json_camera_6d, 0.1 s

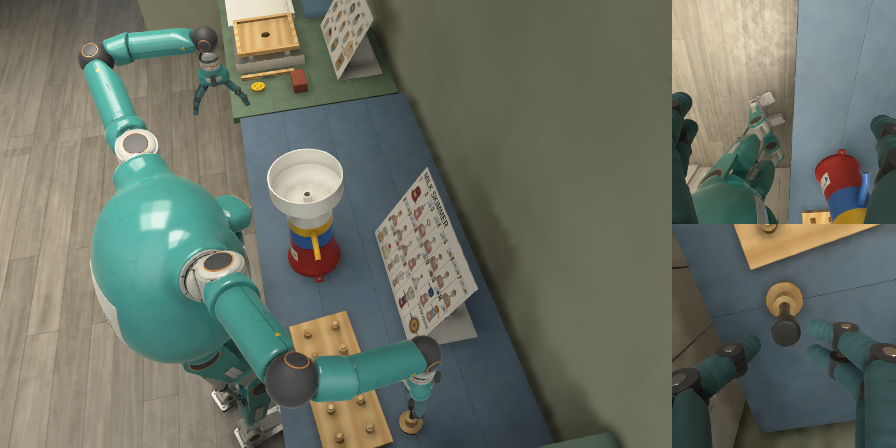R 182 405 1350, 3 62 78, -4 -78 62, 36, tips 0 -27 146, 12 26 147, -12 26 147. L -352 -363 1789, 4 63 78, 99 -15 7, 126, tips 0 78 143, 12 -78 145, -12 -78 145. Base. Camera 1470, -4 -63 -78
{"right": {"position": [0.182, 0.405, 1.350], "rotation": [-0.999, 0.049, -0.002, -0.039, -0.782, 0.622], "gripper": 0.036, "thumb": [0.000, -0.027, 0.146], "index": [0.012, 0.026, 0.147], "middle": [-0.012, 0.026, 0.147]}, "left": {"position": [-0.352, -0.363, 1.789], "rotation": [-0.156, -0.764, 0.626, 0.987, -0.147, 0.066], "gripper": 0.126, "thumb": [0.000, 0.078, 0.143], "index": [0.012, -0.078, 0.145], "middle": [-0.012, -0.078, 0.145]}, "base": [0.000, 0.000, 0.000]}

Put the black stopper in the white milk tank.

{"right": {"position": [0.184, 0.416, 1.363], "rotation": [-0.999, 0.044, 0.005, -0.031, -0.783, 0.622], "gripper": 0.036, "thumb": [0.000, -0.027, 0.146], "index": [0.012, 0.026, 0.147], "middle": [-0.012, 0.026, 0.147]}, "left": {"position": [-0.352, -0.363, 1.789], "rotation": [-0.156, -0.764, 0.625, 0.987, -0.148, 0.066], "gripper": 0.126, "thumb": [0.000, 0.079, 0.144], "index": [0.012, -0.077, 0.145], "middle": [-0.012, -0.077, 0.145]}, "base": [0.000, 0.000, 0.000]}
